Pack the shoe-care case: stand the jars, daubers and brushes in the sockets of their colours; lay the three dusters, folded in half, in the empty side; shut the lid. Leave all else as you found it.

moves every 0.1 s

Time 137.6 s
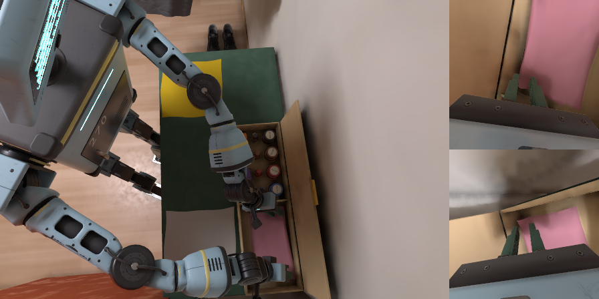C574 R545750211564574481424564493022e438681225 L541752260564571472425565493022e478685341

R494482499499500505500 L497484499498500502500
R491481500499500506504 L492480499499500504504e512483508
R487479499500500508500 L488478499499500506500e512481508
R486478500500500509503 L485478499499500509503
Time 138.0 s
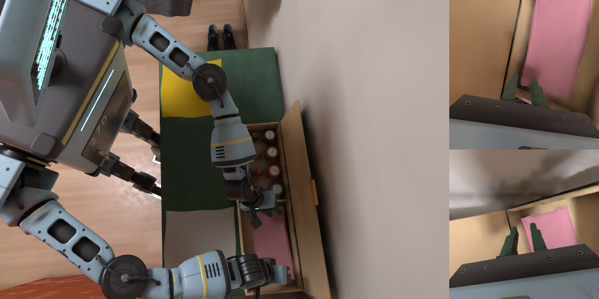C574 R541741211557580481418556493029e437673220 L537743259559575471420559491029e483679345

R485475499499500510500 L484475498499501511500
R483477499499500511500 L482478499499501511500
R486481499500500509500 L486482499499500509500
R490487500500500507500 L490487499500500506500
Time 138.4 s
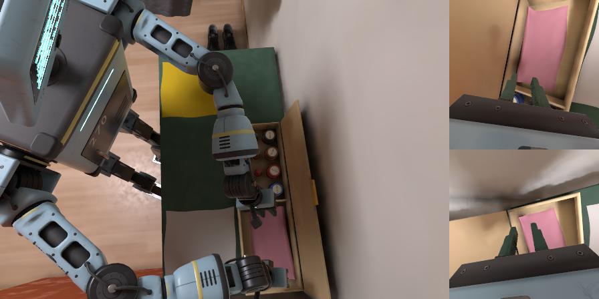C574 R534732210545587480411545492029e435665217 L531734259547582469412547491029e487672349

R495494499 L495494500
L499498500500500501500
L500500500
hold
